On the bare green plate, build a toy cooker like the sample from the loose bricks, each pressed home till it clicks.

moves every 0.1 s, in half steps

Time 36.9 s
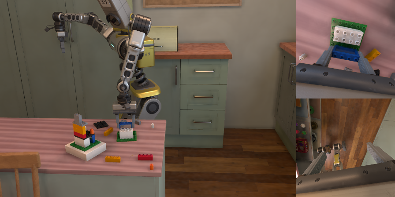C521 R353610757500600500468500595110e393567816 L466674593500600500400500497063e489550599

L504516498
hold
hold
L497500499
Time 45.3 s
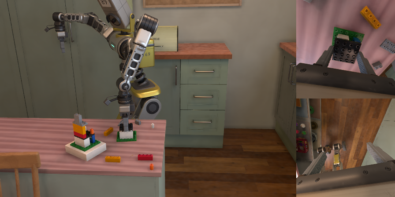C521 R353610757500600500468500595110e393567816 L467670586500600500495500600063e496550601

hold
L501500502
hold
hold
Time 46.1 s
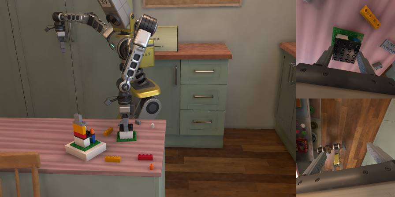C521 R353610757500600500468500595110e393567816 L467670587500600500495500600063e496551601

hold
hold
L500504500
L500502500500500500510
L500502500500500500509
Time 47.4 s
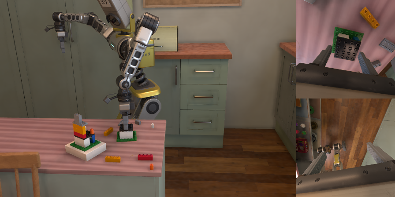C521 R353610757500600500468500595110e393567816 L467667586500600500495500600072e498549603

L500500500500500500466
hold
hold
hold
L498502501
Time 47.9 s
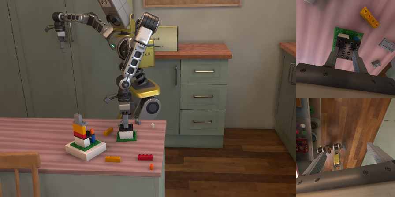C521 R353610757500600500468500595110e393567816 L467667586500600500495500600038e498549603

L498510501
L500518500
L500522500
L502532499e483518482
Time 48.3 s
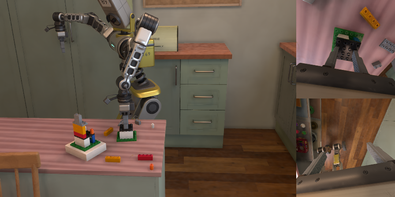C521 R353610757500600500468500595110e393567816 L467668586500600499495501600038e497550601

L502540499503500501500e481524478
L499502494498500501500
hold
hold
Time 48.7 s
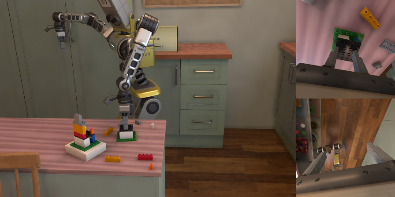C521 R353610757500600500468500595110e393567816 L467669586500600500495500600038e497550602

hold
hold
hold
L501500497
L502490495499496498500
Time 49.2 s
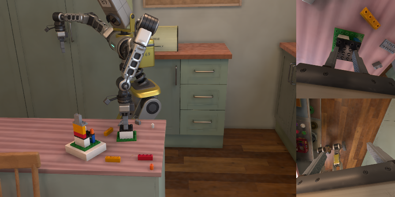C521 R353610757500600500468500595110e393567816 L467669586500600500495500600038e497550601

L506478489499490498508
L513476472500480500500
L521482455500470500507
L523490450500466500500
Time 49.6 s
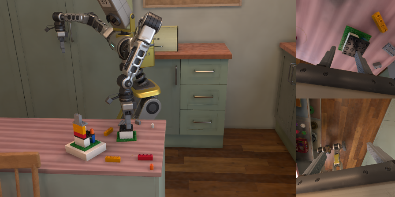C521 R353610757500600500468500595110e393567816 L470664580501600499481501598053e501549604

L522498452500464500508
L521502455500464500500
L519504456500464500506
L519502456500464500500
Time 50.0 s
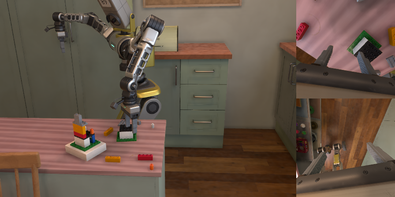C521 R353610757500600500468500595110e393567816 L474664570500600500455500589067e503552603

L519504460500464500506
L519504460500464500500
L519504460500464500506e492510488
L517504461499464498500e491510489
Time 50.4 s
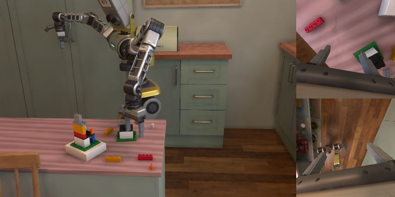C521 R353610757500600500468500595110e393567816 L479665560500600500429500570079e503555600

L517502459499464498504e495514489
L517504461500464500500e497518488
L521504460498464501500
L520504458500464500500
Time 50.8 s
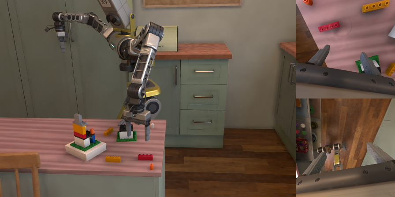C521 R353610757500600500468500595110e393567816 L484666551500600500412500548083e502559598

L519504456500464500500
L519506456500464500500
L520508453499464498500
L521516451499466498500
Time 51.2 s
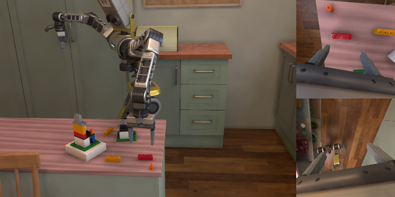C521 R353610757500600500468500595110e393567816 L488668540501600501402501522083e501565594

L522522452500468500500
L516526468498476501500
L507526486498486501500
L502516495500494500500
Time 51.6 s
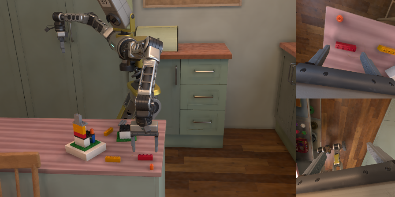C521 R353610757500600500468500595110e393567816 L491673535500600501400500506083e501574591

hold
hold
hold
L500518500
L498534501497500499500
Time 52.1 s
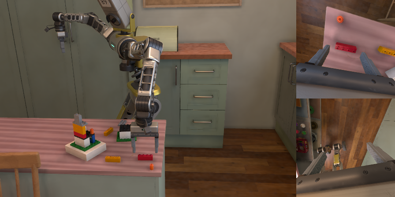C521 R353610757500600500468500595110e393567816 L491673534500600501400500506083e500576590

L498538501
L500530500
L502518499
hold
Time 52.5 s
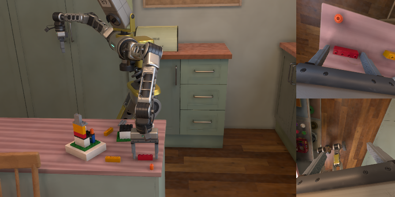C521 R353610757500600500468500595110e393567816 L491681535501600500400501506083e500580589

hold
hold
L500500500500500500460
L500502500500500500460
L500502500500500500460
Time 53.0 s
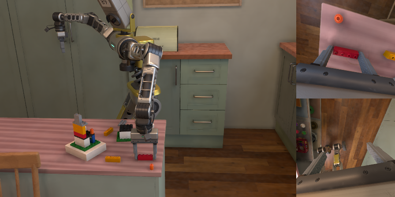C521 R353610757500600500468500595110e393567816 L491681535501600500400501506062e500580589

L500500500500500500490
L498492501501500502490
L497478503501500502490
L490466522500498500500
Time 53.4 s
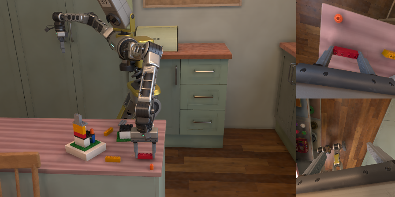C521 R353610757500600500468500595110e393567816 L491679535500600500400500506062e500578590

L475458551500496500500e496428520
L465456571500496500500
L459464583502496499500
L458470585502494499500
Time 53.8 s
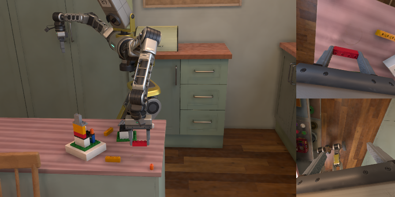C521 R353610757500600500468500595110e393567816 L484670549500600499400500503062e499562595

L456472586501494502500
L457474588501494502500
L457476588502494499500
L457482584502494499500
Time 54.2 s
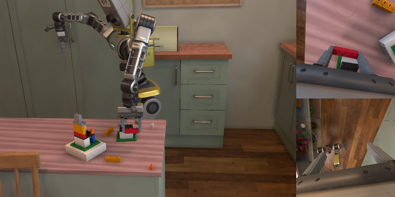C521 R353610757500600500468500595110e393567816 L474664568500600499400500498062e493548601

L461492577
L472506559501498502500
L486520531
L495522509
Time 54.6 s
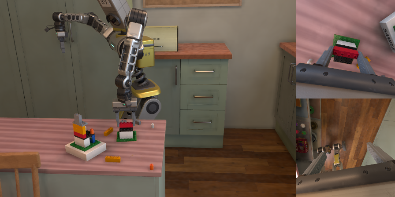C521 R353610757500600500468500595110e393567816 L468665581500600500400500496062e485544603

L498512501
L500502500500498500500
L500500500
hold
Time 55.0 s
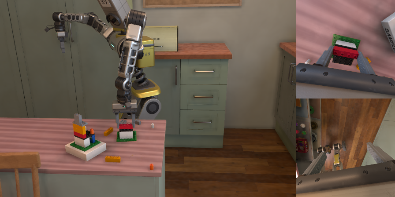C521 R353610757500600500468500595110e393567816 L467667581500600500400500495062e484545602

L500504500
L500508500
L500510500
hold
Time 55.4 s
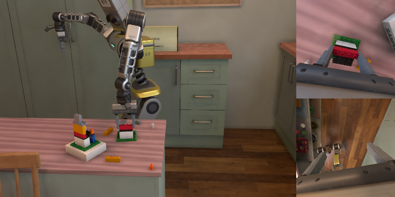C521 R353610757500600500468500595110e393567816 L467668581500600500400500495062e483545602

hold
hold
L500502500
L500500500
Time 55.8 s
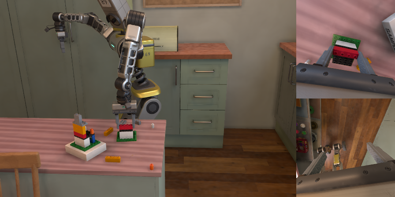C521 R353610757500600500468500595110e393567816 L467668581500600500400500495062e483545602

L499498498
L499496498
hold
hold
hold
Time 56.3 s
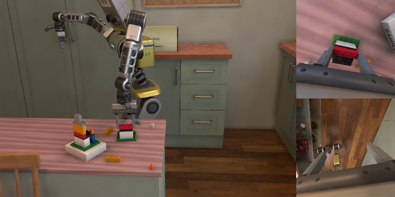C521 R353610757500600500468500595110e393567816 L467667581500600500400500495062e484545602

L500506500
L500510500
hold
hold
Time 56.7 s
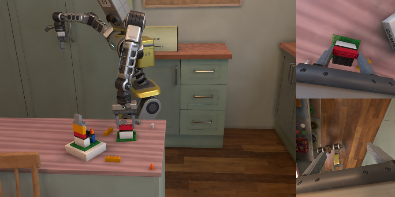C521 R353610757500600500468500595110e393567816 L467668581500600500400500495062e483546601

L500518500
L500528500
L500524500
hold
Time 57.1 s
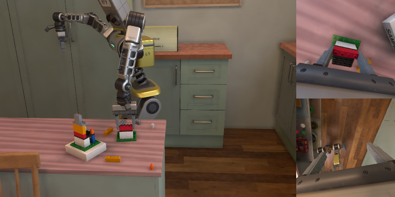C521 R353610758500600500468500595110e393567816 L467669581500600500400500495062e483547600

hold
hold
L500514500
L500504500
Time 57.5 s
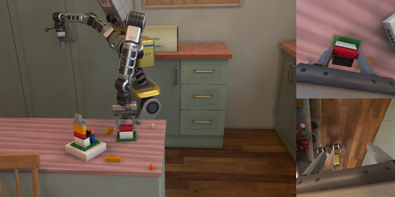C521 R353610757500600500468500595110e393567816 L467669581500600500400500495062e483546601

L500502500
L500502500500500500510
L500502500500500500509
hold
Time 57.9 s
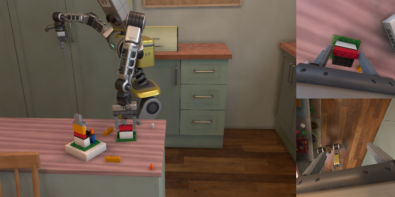C521 R353610757500600500468500595110e393567816 L467669581500600500400500495071e483546601

hold
L500496500
L500484500
L499468498
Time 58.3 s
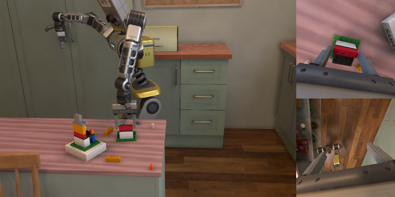C521 R353610757500600500468500595110e393567816 L467666581500600500400500495071e484545602

L496452482500502500503
L491448462502504499506e550492517
L485472434502506499500
L479500411500508500504
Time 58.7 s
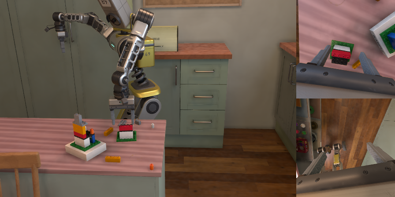C521 R353610757500600500468500595110e393567816 L465658570500600500400500498081e492545604

L476518401500510500500
L478522400500510500500
L478524400498510501500
L477526403498510501500
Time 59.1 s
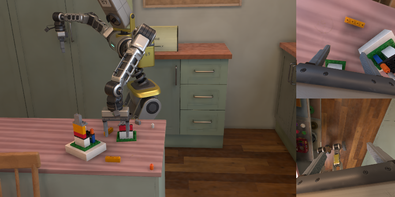C521 R353610757500600500468500595110e393567816 L460663548500600501400500506081e493560594

L478530413497508499500e484584461
L480534423497508499503
L487536442e500596476
L496538467500502500500e510584489
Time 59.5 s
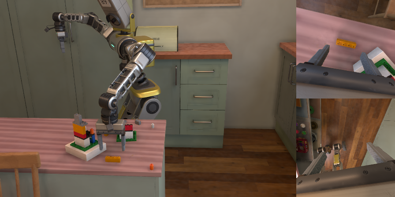C521 R353610757500600500468500595110e393567816 L456671533500600501401500511084e492581587

L499526487e509550496
L500510496
hold
hold
